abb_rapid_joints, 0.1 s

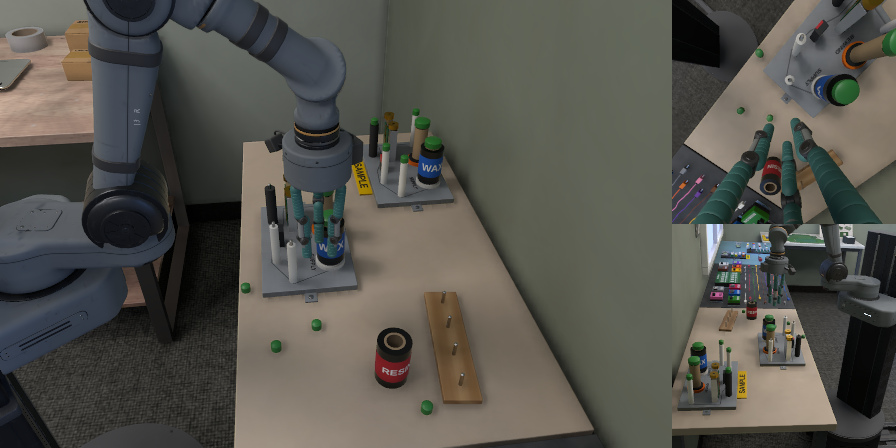R joints 39 -14 7 123 -16 59 -3, 426 -216 154, 0 0 -100, 63 78 0, 31. Torso joints 711. Base. Camera 11 -723 718, 52 58 -62, 75 -66 0
MoveAbsJ [39.5,-13.7,6.7,122.5,-15.6,59.3,-2.9], vmax, fine, tool0;
g_MoveTo 31.3;
Set_torso [711.1];
Set_base [0.0,0.0,0.0];

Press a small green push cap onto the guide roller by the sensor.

MoveAbsJ [42.5,-12.4,9.6,129.3,-12.9,48.1,-3.4], vmax, fine, tool0;
Set_base [-0.2,0.1,0.0];
